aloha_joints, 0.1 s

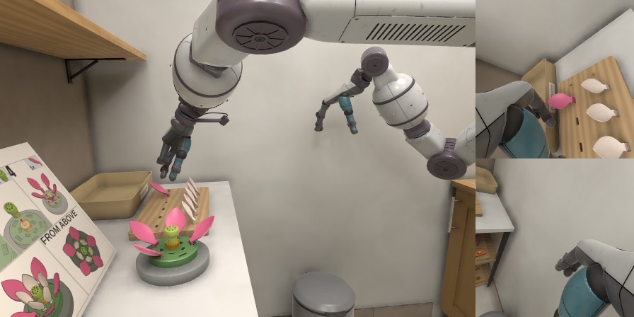R joints 67 20 -25 123 21 -115 35, 684 -113 1022, 0 0 -100, 100 0 0, 119, tips 21 -14 152, 30 130 154, 6 130 155. L joints 126 51 -115 80 64 -55 27, 886 462 925, -8 40 -91, -99 11 13, 33, tips 21 -21 153, 22 -95 155, 8 -54 93. Torso joints 438. Base. Camera 110 858 1151, 74 -64 -21, -66 -75 -2
[2.191, 0.889, -2.000, 1.395, 1.113, -0.959, 0.473, 0.28, 0.021, -0.021, 0.153, 0.022, -0.095, 0.155, 0.008, -0.054, 0.093, 1.166, 0.351, -0.440, 2.147, 0.372, -2.010, 0.613, 1.00, 0.021, -0.014, 0.152, 0.030, 0.130, 0.154, 0.006, 0.130, 0.155, 0.438, 0.000, 0.000, 0.000]

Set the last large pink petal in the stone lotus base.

[2.164, 0.882, -1.983, 1.313, 1.271, -0.751, 0.114, 0.28, 0.022, -0.021, 0.153, 0.022, -0.094, 0.155, 0.008, -0.054, 0.092, 1.167, 0.351, -0.439, 2.147, 0.373, -2.011, 0.613, 1.00, 0.021, -0.014, 0.152, 0.030, 0.130, 0.154, 0.006, 0.130, 0.155, 0.438, 0.000, 0.000, 0.000]
